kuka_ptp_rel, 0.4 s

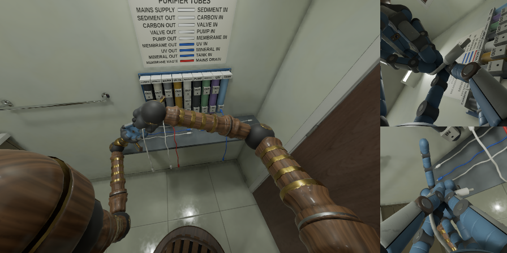R joints -6 74 -76 109 37 -84 -109, 547 385 1137, 50 55 -67, -60 -34 -73, 6, tips 0 -8 183, 7 4 183, 0 17 175, -7 4 181. L joints 87 12 -51 96 140 -85 -77, 565 405 1118, 37 -66 65, 31 -57 -76, 0, tips 0 13 183, 116 0 177, -1 1 179, -116 0 177. Torso joints 338. Base. Head 15 44. Camera 115 25 1586, 69 19 -70, 26 -97 0

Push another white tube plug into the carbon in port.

R: PTP_REL {A1 -0.32, A2 0.43, A3 0.30, A4 0.15, A5 -0.10, A6 -0.41, A7 0.31}
R: GRIP(0.0)
L: PTP_REL {A1 -0.09, A2 -0.12, A3 0.10, A4 -0.18, A5 0.27, A6 0.06, A7 -0.07}
